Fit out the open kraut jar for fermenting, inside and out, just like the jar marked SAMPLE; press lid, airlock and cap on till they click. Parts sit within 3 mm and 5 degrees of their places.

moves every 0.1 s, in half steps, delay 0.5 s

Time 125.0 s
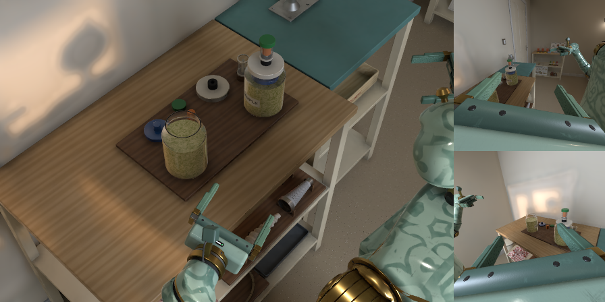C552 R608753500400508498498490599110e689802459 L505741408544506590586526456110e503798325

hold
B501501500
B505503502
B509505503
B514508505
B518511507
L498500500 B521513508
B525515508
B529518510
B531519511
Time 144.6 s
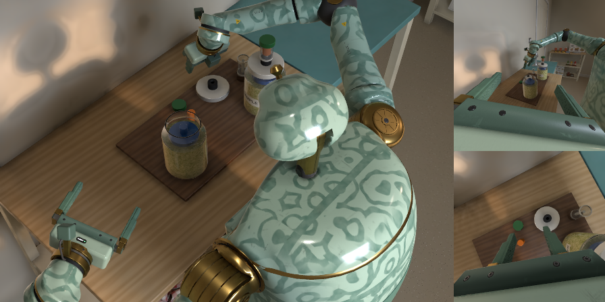C552 R480791554481590539587497549055e560722527 L441741411531506595591526468110e450798328

R513542526501536502500e472522498
R513546524501538502500e470528497
R513544522502536500500
R512540519502532500500
R510534517501530502500
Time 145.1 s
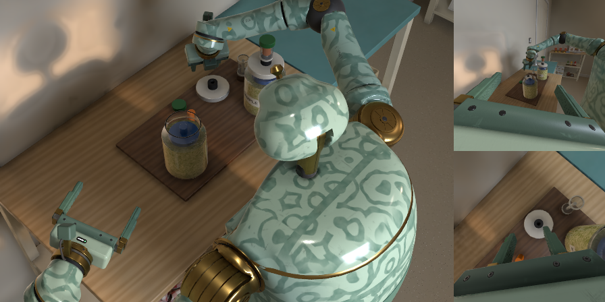C552 R483802563494589544598498517055e554727527 L441741411531506595591526468110e450798328

R510526511500522502500
R505516505500514500500
R501508502
hold
R502498500
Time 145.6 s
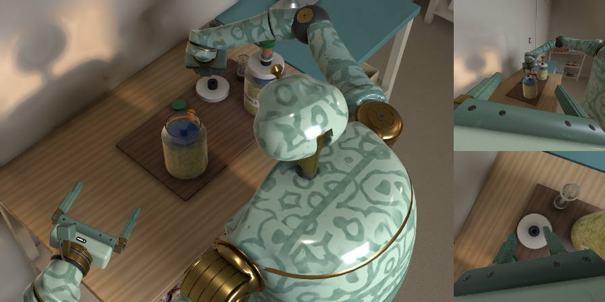C552 R487814569508589545599500483055e547735526 L441741411531506595591526468110e450798328

hold
hold
hold
R506520499
R510542500
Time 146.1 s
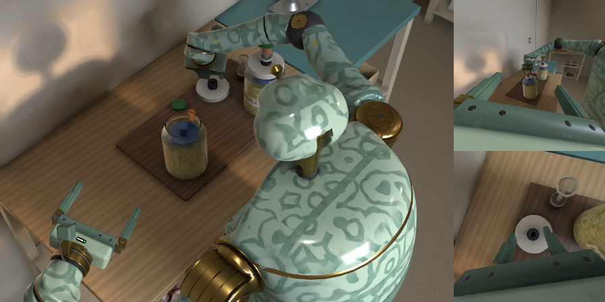C552 R487816569510589545598499479055e545737526 L441741411531506595591526468110e450798328

R508546502
R502536500
R500520498
hold
hold
hold
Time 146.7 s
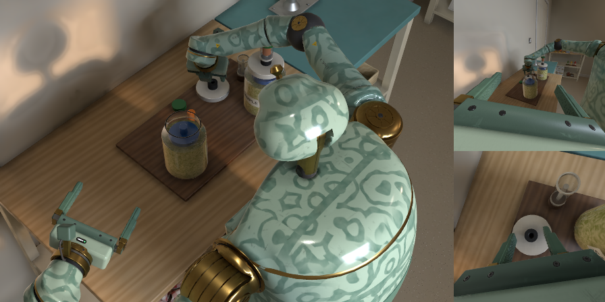C552 R489822570510589545598499479055e545741526 L441741411531506595591526468110e450798328

R500500500500500500460
R500500500500500500460
R500498498500500500460
R502498499500500500490
R500496500500500500490
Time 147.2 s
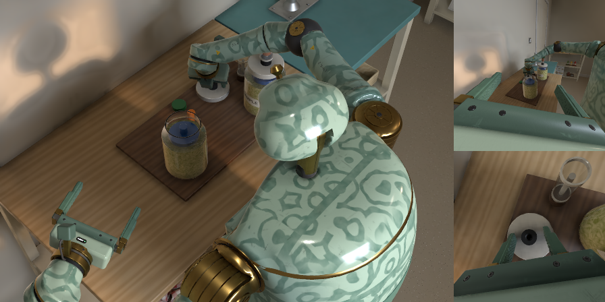C552 R489825569510589545598499479055e544743526 L441741411531506595591526468110e450798328

R500480498500496500490
R498460491500492500500
R496446481500480500500
R493442468500470500500
R493440459500464500500
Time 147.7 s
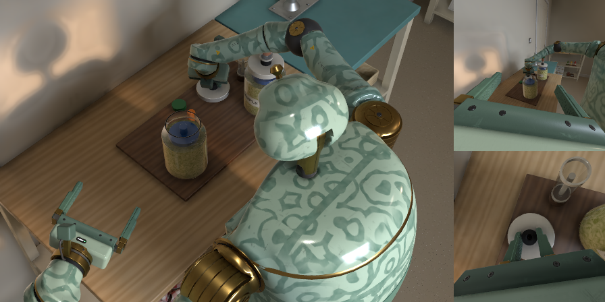C552 R489825569510589545598499479029e544743526 L441741411531506595591526468110e450798328

R492440455500464500500
R492442453500464500500
R492442453500462500500
R492444453500464500500
R491444451500464500500
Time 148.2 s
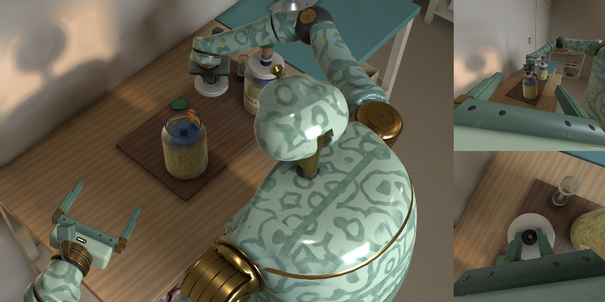C552 R487812563500589546600500500029e552732528 L441741411531506595591526468110e450798328

R491444449500462500500e526464494
R491446449500464500500
R492448447500464500500
R490450444499464498500
R491452442499464498500
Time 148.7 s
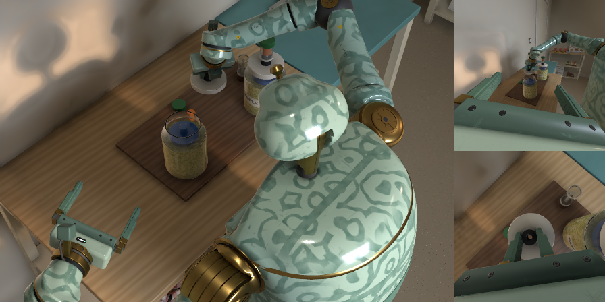C552 R485796550485589544594500533029e561723528 L441741411531506595591526468110e450798328

R490458438500464500500
R487470431500462500500
R486480427500462500500
R484494427500464500500
R484504427498464500500e488496497
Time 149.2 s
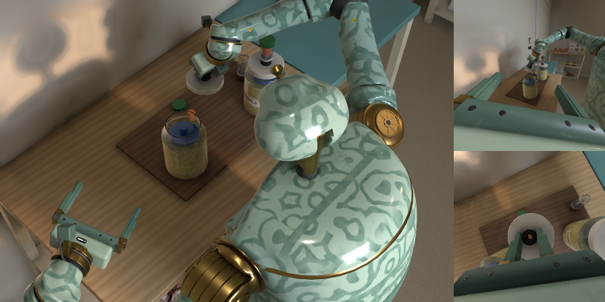C552 R482783536472589536577499563029e567715526 L441741411531506595591526468110e450798328

R485510431498466500500e484500498
R487512442500470502500e484502498
R490512455500476502500e484504498
R493508468498484500500
R498502483498492500500
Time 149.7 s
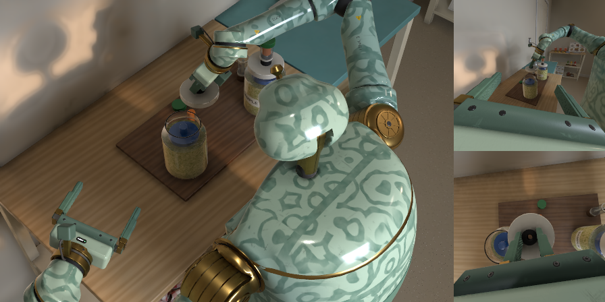C552 R478779516461589524551499586029e566712525 L441741411531506595591526468110e450798328

hold
R500500500
hold
hold
hold
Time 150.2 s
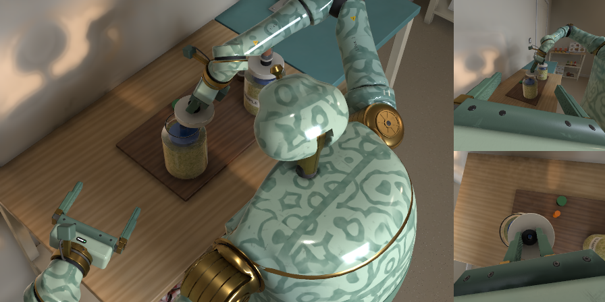C552 R476781505457589516534500594029e563713525 L441741411531506595591526468110e450798328

hold
R485502486
R469504472
R468504472
R476504478
R487512487
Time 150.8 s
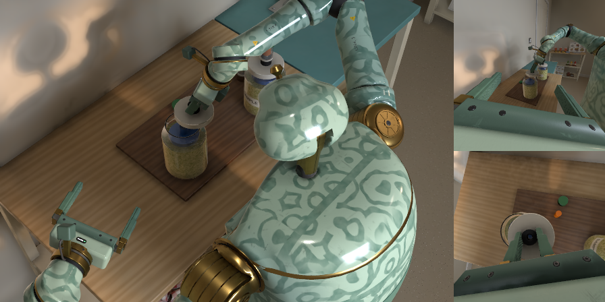C552 R476781505457589516534500594029e563713525 L441741411531506595591526468110e450798328

R495520495
R498524500
R500526500
R500516498
R502510499
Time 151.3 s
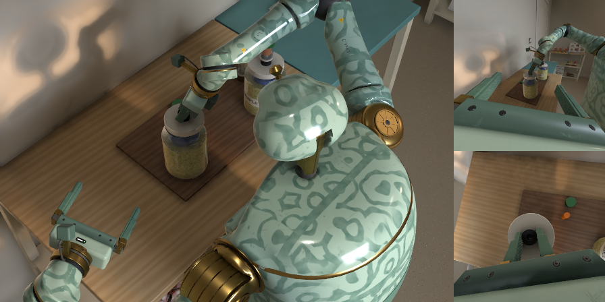C552 R469784499457589516534500594029e554713523 L441741411531506595591526468110e450798328

hold
hold
R502514500
R502520500
R502522500
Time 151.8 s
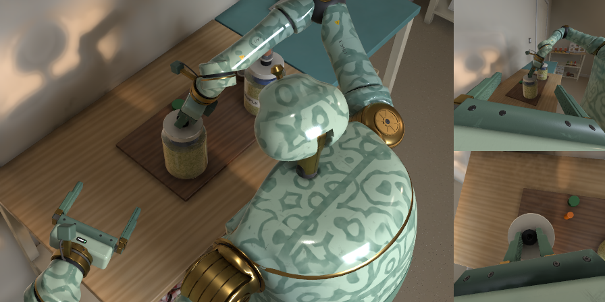C552 R469787499457589516534500594029e553715523 L441741410531506595591526468110e450798328

R502520500
R502514499
R502506499
R502500499
R502494499
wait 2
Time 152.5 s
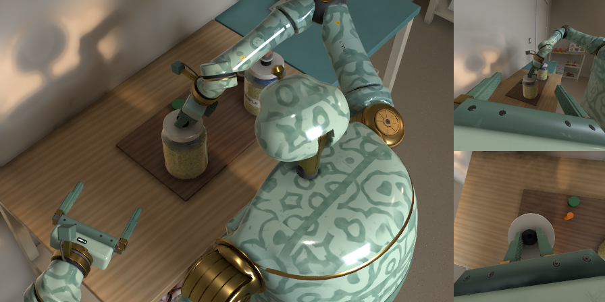C552 R469787499456588516534500594029e553716524 L441741410531506595591526468110e450798328

hold
R500494498500500500527
hold
hold
R502500500
hold
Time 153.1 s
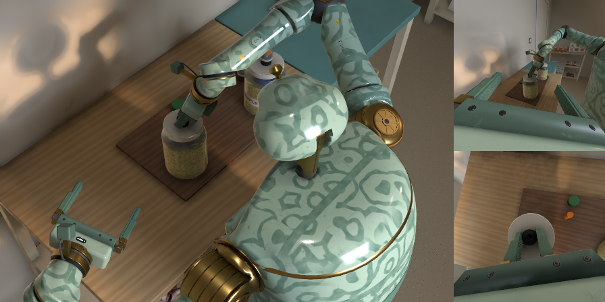C552 R469787499457589516534500594029e553715523 L441741411531506595591526468110e450798328

hold
hold
R503474505
R507452516
R516452547500496500500
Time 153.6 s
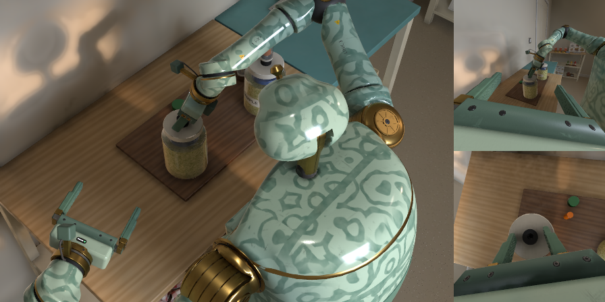C552 R469786499457589516534500594056e553715523 L441741411531506595591526468110e450798328

R526464576500492498500e561494510
R530478591500484498500
R532486594501474496500
R532496594501470496500
R532504594501470496500
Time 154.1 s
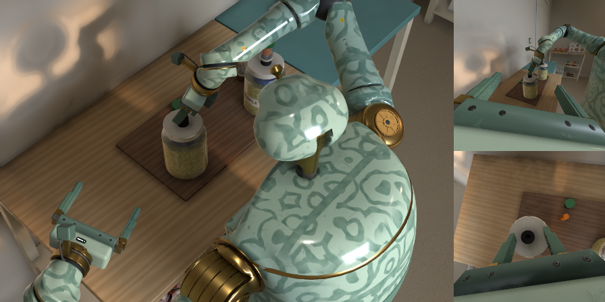C552 R470779504457589516533500594056e559713524 L441741410531506595591526468110e450798328

R534514594501470496500
R532520592501472496500
R532528592501472496500
R533534588501470496500
R533538586501470496500
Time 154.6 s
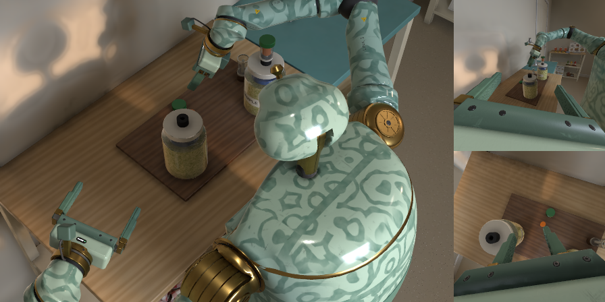C552 R478776530457590506511499599056e574718528 L441741410531506595591526468110e450798328

R534540584501472496500
R536544582503474497500
R541548579502480499500
R548550575
R552548568
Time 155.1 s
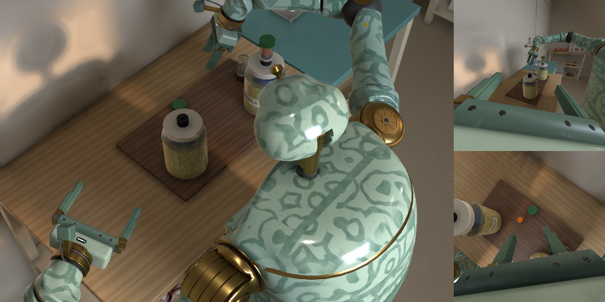C552 R487785554460592494484500599056e576727530 L441741411531506595591526468110e450798328

R555544556502500499500
R556538544
R545528527
R529516515
R515508506
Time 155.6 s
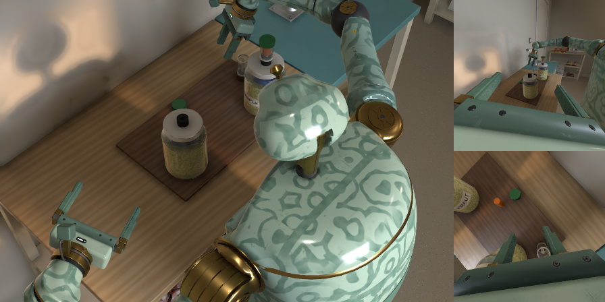C552 R499797575463592488470500595056e571736532 L441741411531506595591526468110e450798328

hold
hold
hold
R500498500
hold
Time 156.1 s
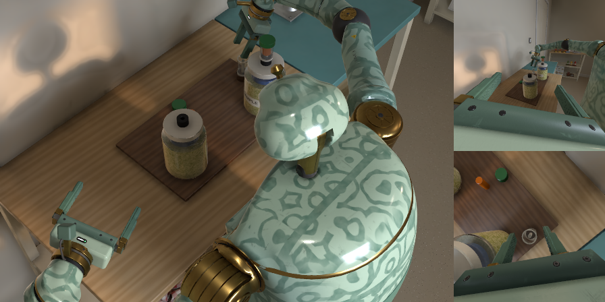C552 R509804582464592489470500595056e573740532 L441741411531506595591526468110e450798328

hold
R501520494
R502542490
R502550492
R500544498
R500538500
R502528500e492510500
R500514500e494502501
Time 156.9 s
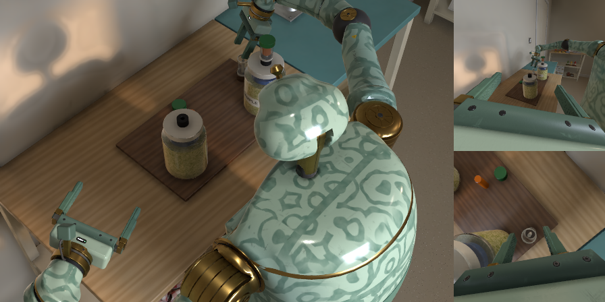C552 R509807581464593489470500595056e574742532 L441741411531506595591526468110e450798328

hold
R500500498
hold
hold
R502498500500500500460
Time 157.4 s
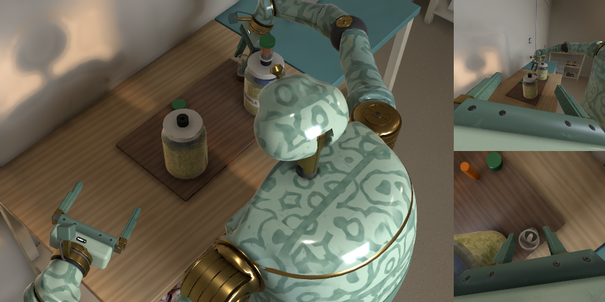C552 R510818581464593489470500595056e572746532 L441741411531506595591526468110e450798328

R500498500500500500460
R500500500500500500460
R500500500500500500490
R500496500500500500490
R500478500500500500490
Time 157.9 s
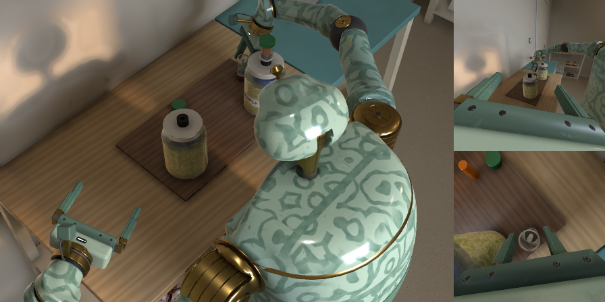C552 R509818580464593489470500595056e572746532 L441741411531506595591526468110e450798328

R499456498
R487436487
R469424474
R454424461
R445426446
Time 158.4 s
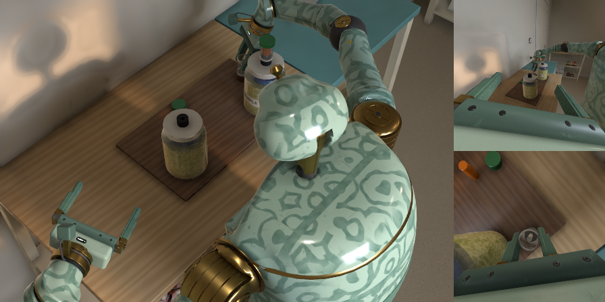C552 R509816581464593489470500595035e572745532 L441741411531506595591525468110e450798328

R443430437
R444434432500502500500
R449440427498508500500e498460491
R451444421498514501500e502458490
R458450416500516502500
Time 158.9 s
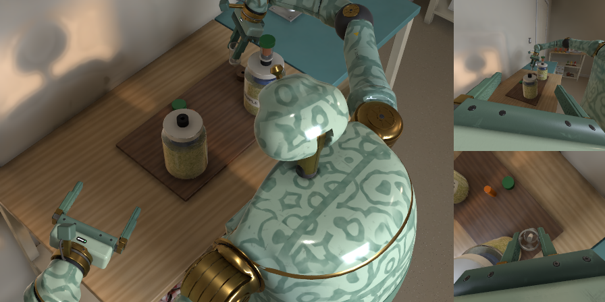C552 R500798573464593489470499596035e574735532 L441741411531506595591526468110e450798328

R463456411500516500500
R464456406498516500500
R469462404498516500500
R471466403498516500500
R474470401498514500500
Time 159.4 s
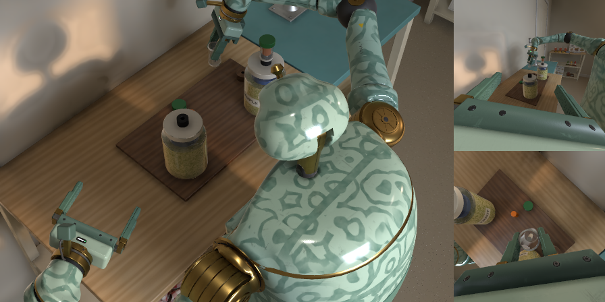C552 R486782552463592493479499598035e574724530 L441741411531506595591525468110e450798328

R475472398500514500500
R476476400500516500500
R477482404498516500500e461466481
R478490417498514500500e459470480
R482496436498510500500e465478484
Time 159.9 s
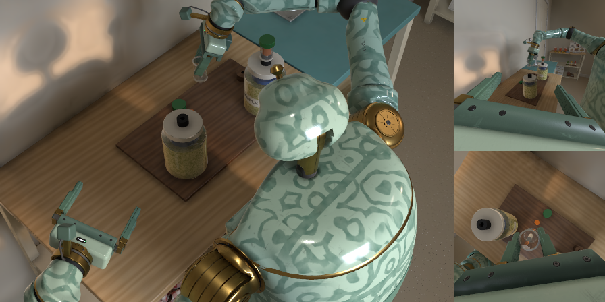C552 R478772526462593498494499600035e571715527 L441741411531506595591526468110e450798328

R487500458500506500500
R493500478
hold
hold
hold
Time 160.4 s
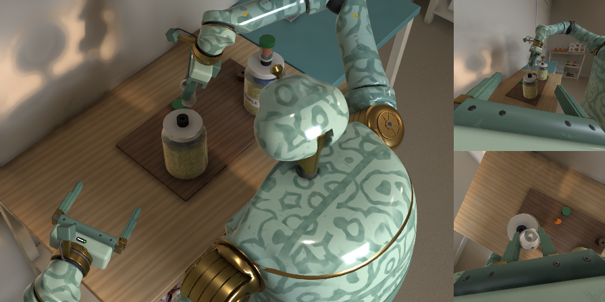C552 R472768503463593503507499600035e561707522 L441741410531506595591526468110e450798328

hold
hold
hold
R492506498
R484512496
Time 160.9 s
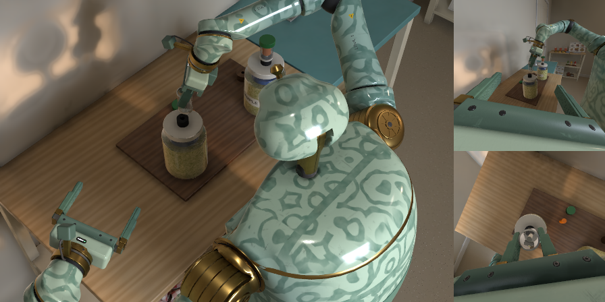C552 R471768500462593504508499600035e559706521 L441741411531506595591526468110e450798328

R486520497
R496526499
R502532500500500502500
R502532500
R500522500
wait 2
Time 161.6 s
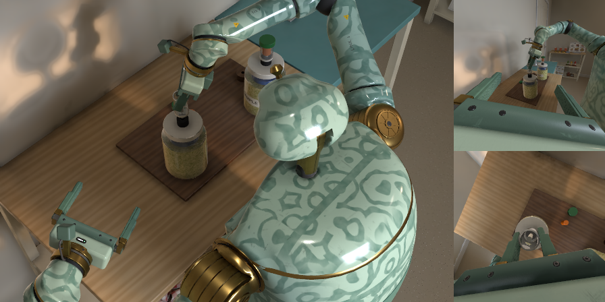C552 R468772499463593504508499600035e556708521 L441741410531506595591525468110e450798328

hold
R500516500
R500522500
hold
R500520502
R500514502
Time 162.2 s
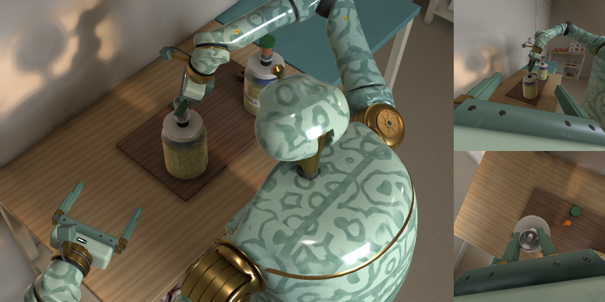C552 R468776499461592504508499600035e556710522 L441741410531506595591526468110e450798328

R500506502
R500498502
R500494502
hold
R500492500
hold
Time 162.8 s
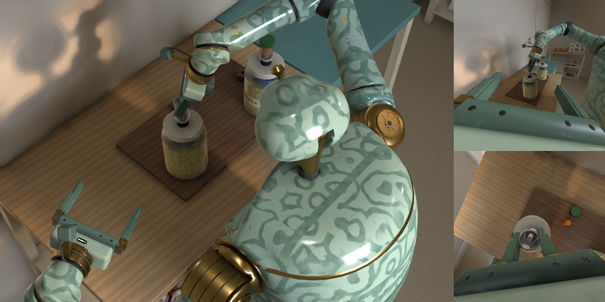C552 R468776499462592504508499600035e556710522 L441741410531506595591526468110e450798328

hold
R502492500500500500521
hold
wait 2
R500502500
hold
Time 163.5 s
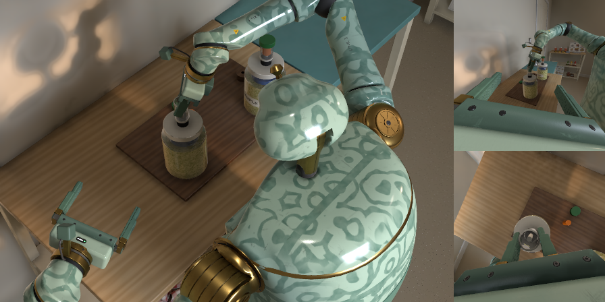C552 R468776499462592504508500600036e556710522 L441741411531506595591526468110e450798328

hold
hold
R500474498
R501446504
R501436529500504500500
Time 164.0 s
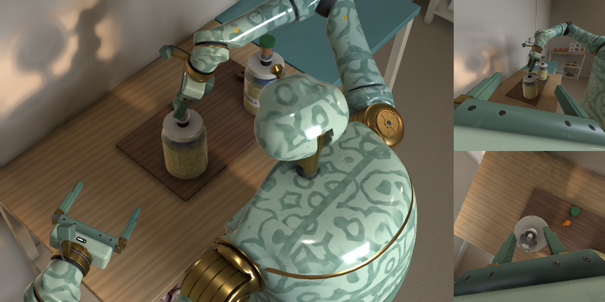C552 R468775500462592504508500600056e556710522 L441741411531506595591526468110e450798328

R503442556500508500494
R504472579500510500500
R506508590500510500500
R508544582500510500500
R508568570500510500500e507532516
R508582553500510500500
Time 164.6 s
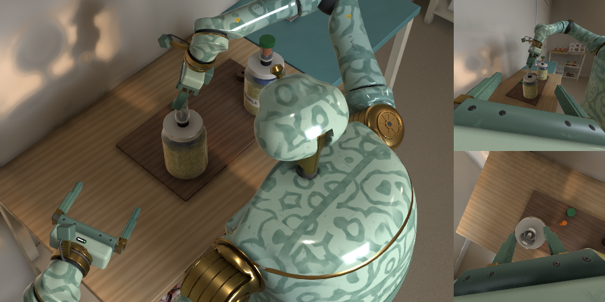C552 R468765504462592504511500599055e559706521 L441741410531506595591526468110e450798328

R507590543502510500500
R506592536502510500500
R507596532500510500500
R505596530500510500500
R504596528502510500500
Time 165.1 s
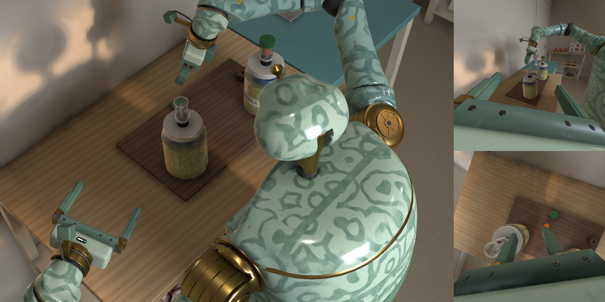C552 R470773525463593507519500598050e562714525 L441741411531506595591525468110e450798328

R505586522501510502500
R504574517500508502500
R503554515500506500500
R500534508500504500500
R501516502
